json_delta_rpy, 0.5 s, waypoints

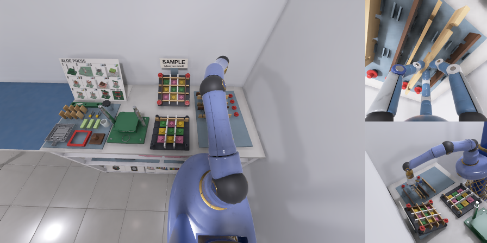R 669 -56 88, 1 -1 -100, 100 4 1, 11, tips 0 -11 147, 13 7 147, -13 7 147. Base. Head 1 57. Camera 10 153 735, 54 1 -84, 2 -100 0

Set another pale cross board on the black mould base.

{"arm": {"position": {"x": -139.3, "y": 71.8, "z": 20.5}, "rotation": {"roll": 0.3, "pitch": -0.2, "yaw": -1.4}, "grip": 0.00, "thumb": {"thumb_x": 0.0, "thumb_y": 12.2, "thumb_z": -6.1}, "index": {"index_x": -5.9, "index_y": -11.3, "index_z": -5.2}, "middle": {"middle_x": 6.0, "middle_y": -11.6, "middle_z": -5.4}}, "base": {"forward": 0.1, "left": -0.1, "turn_left": 0.0}}
